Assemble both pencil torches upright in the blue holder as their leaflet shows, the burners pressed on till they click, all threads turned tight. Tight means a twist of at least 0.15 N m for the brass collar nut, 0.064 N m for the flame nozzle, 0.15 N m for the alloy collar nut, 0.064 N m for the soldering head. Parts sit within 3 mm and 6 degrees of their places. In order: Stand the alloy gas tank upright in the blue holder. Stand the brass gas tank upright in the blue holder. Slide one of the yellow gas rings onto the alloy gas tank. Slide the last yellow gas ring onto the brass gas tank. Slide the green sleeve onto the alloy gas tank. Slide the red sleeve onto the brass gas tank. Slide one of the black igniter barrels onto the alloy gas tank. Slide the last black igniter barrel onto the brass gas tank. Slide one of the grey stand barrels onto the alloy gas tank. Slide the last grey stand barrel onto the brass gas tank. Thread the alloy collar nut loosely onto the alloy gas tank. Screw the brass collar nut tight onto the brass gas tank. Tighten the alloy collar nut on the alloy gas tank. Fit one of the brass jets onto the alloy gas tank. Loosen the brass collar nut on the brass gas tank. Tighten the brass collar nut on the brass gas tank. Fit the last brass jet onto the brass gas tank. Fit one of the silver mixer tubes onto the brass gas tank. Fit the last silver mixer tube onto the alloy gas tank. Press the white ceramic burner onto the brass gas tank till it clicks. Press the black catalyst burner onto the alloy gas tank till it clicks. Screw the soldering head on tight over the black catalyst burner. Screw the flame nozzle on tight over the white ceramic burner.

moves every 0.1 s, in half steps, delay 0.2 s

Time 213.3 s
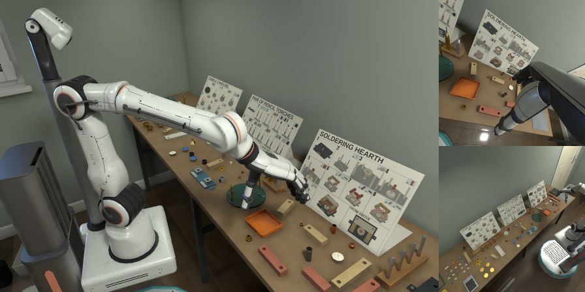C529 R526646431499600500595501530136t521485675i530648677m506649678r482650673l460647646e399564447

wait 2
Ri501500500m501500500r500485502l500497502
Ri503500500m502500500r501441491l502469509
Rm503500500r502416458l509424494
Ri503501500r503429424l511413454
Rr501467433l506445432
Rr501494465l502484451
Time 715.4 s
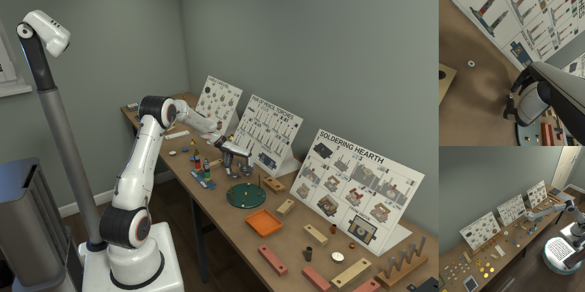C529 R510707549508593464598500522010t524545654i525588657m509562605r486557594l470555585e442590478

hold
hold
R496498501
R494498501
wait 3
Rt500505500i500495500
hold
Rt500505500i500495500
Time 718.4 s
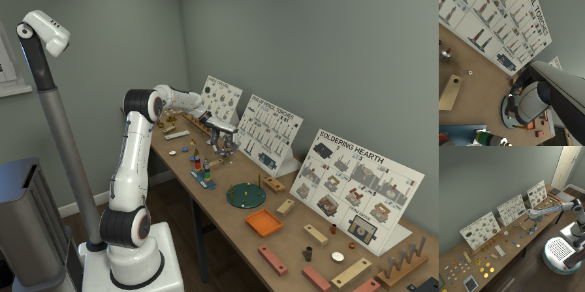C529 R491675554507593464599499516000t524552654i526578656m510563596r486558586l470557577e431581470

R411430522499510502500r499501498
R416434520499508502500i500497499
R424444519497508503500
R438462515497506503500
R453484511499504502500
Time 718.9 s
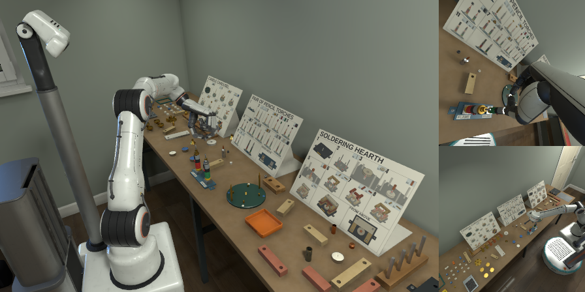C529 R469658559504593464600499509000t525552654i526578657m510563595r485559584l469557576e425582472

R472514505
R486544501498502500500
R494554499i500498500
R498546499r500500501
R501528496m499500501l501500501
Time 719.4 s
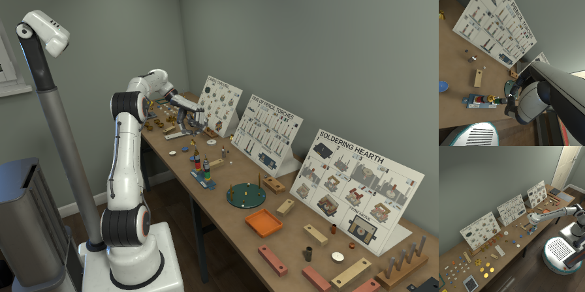C529 R458659563502593462600499505000t525552654i526578657m510563595r485559584l469557576e421586477

R501512498i500498499
Rr500500501
R500498498
hold
hold
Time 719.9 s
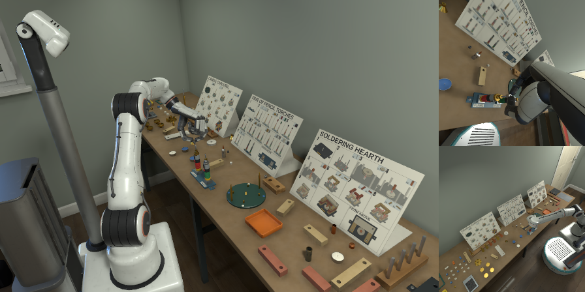C529 R458664563502593462600500505000t525552654i526578657m509562596r486559585l469557577e421586478

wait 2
R503500497504500516500
R505500497509500529500
R507500496510500531500
R505500497508500525500
R503498497506500515500
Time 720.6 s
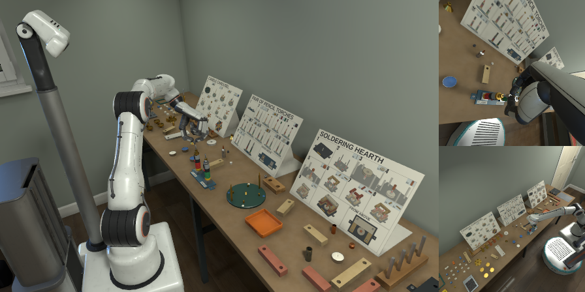C529 R458665562490593466599513505000t525552654i526578657m509562596r486559585l469557577e424584476

hold
Rm500500501
hold
R500498498
Rl501500501
hold
R500498498
hold
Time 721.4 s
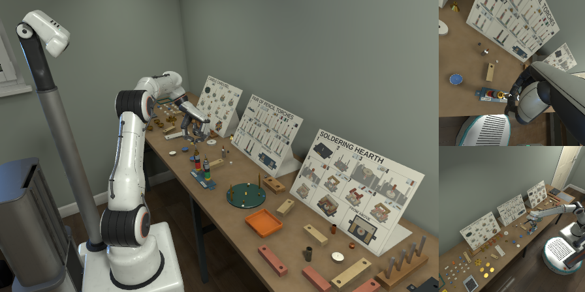C529 R458665563481593469597522506000t525552654i526578657m509562596r486559586l470557578e426583473

hold
R503502495
R506506490500500498500
R506508490
R502506493
R501502496
hold
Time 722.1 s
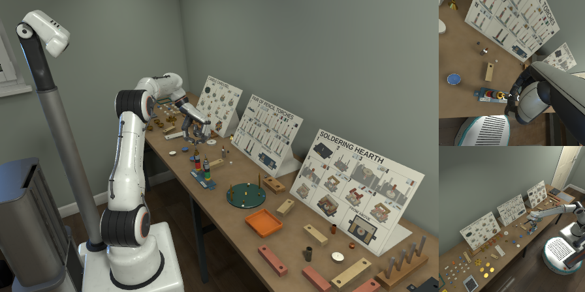C529 R459667561482593468598521506000t525552654i526578657m509562596r486559586l470557578e426582473

hold
hold
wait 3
R501500496
hold
R501500496
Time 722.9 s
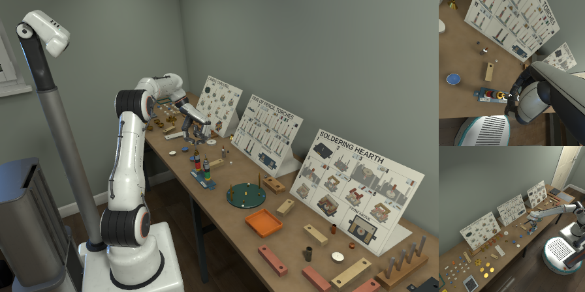C529 R459667561482593468598521506000t525552654i526578657m509562596r486559586l470557578e426582473

hold
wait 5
R498500499
R498504500
hold
hold
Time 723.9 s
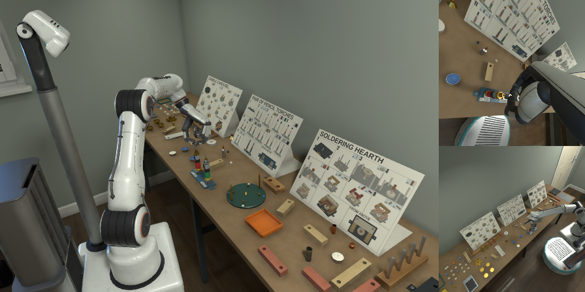C529 R459667561482593468598521506000t525552654i526578657m509562596r486559586l470557578e426582473

hold
hold
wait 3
R500508498
R500516498
R500520498
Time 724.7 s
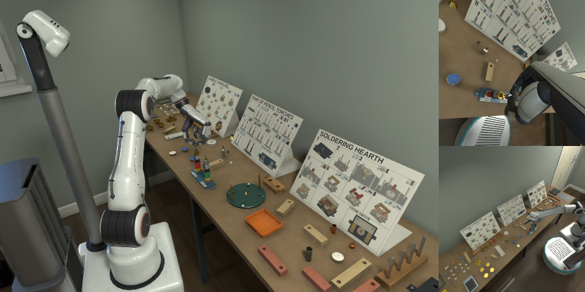C529 R459668561482593468598521506000t525552654i526578657m509562596r486559586l470557578e426583473

R500514498
R500508498
hold
hold
R499500496t500501500i500498499
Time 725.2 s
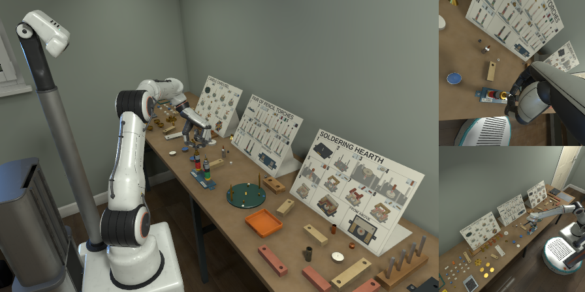C529 R459672561482593468598521506000t525552654i526578657m509562596r486559586l470557578e427583474

R499498496i500499500
Rt500499500i500501500
R500496498i500502500
R500476498t500498500i500502500
R500456498t500497500i499503500
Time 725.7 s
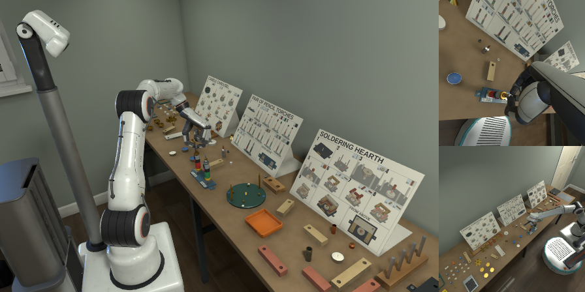C529 R459672561482593468598521506000t524551654i526580657m509562596r486559586l470557578e426583473

R503444497t500494500i499507500m500500503r500499502l500499502
R509452494500502500500t500497500i499506499r500498504
R521474493501504498500m500500503r500498505l500499502
R538498489505508497500m500500503r500499504l500500502
R562516483509512494500m500500503r500500503l501500502
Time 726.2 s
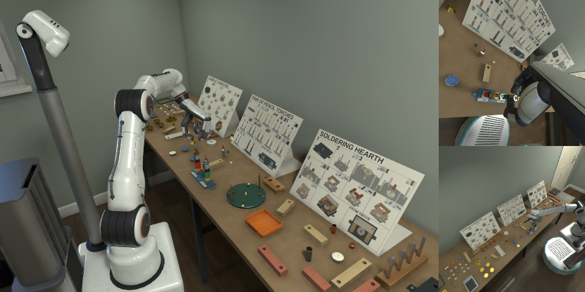C529 R461661561482594470598520504007t524547654i525587657m509562599r486557589l469556580e427581471

R584526480510514489500m500500503r500500503l501500502
R593534477511516487500m500500503l501500502
R599538476513518486500m500500503l500500502
R602538473513518486500i500499500m500500503
R603536475513518485500l501499502
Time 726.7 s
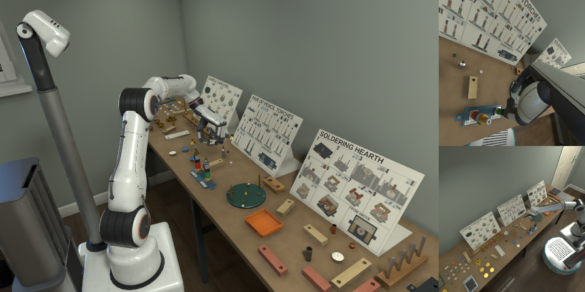C529 R484669556487597481599512492007t524547654i525587657m509562604r486557594l470556583e433580468

R605538474512518483500
R603538475512518483500
R601538475512516483500
R599538476510516483500
R597538476510516481500
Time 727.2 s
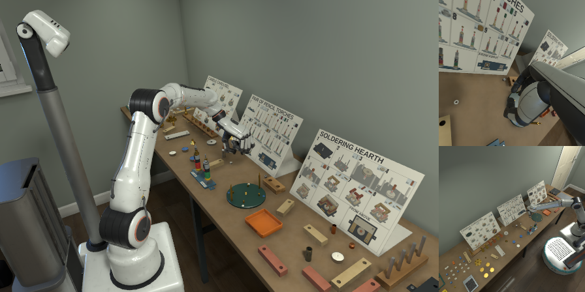C529 R510679551496600491597502478006t524547654i525587657m509562605r486557594l470555585e440581468

R594538479508514482500
R574538482507512486500
R552542487505508488500
R531554492504504491500
R514566497
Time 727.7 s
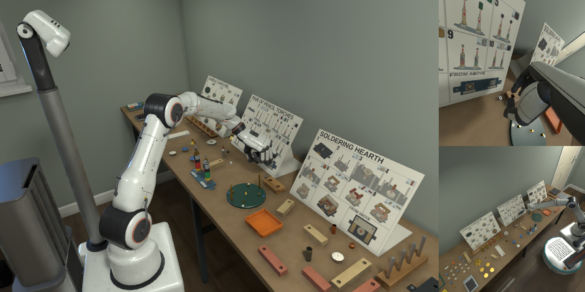C529 R536691546509600498593491465006t524547654i525587657m509562605r486557594l470555585e450588471

R503558497
R500542498
R498520499
hold
hold
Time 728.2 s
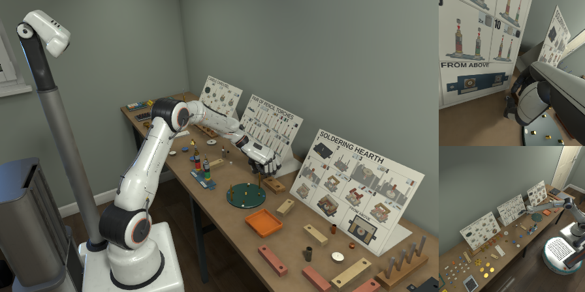C529 R538704546511599499593490464006t524547654i525587657m509562605r486557594l470555585e453592475

hold
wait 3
R500510500
R501520504
R500516502
hold
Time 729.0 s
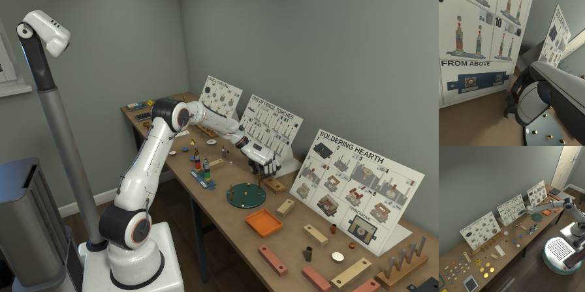C529 R538706546511599499593489464006t524547654i525587657m509562605r486557594l470555585e453594476

hold
hold
R500498498
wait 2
Rt500505500i501495500
hold
Ri501495500
Rt500503500i500495500
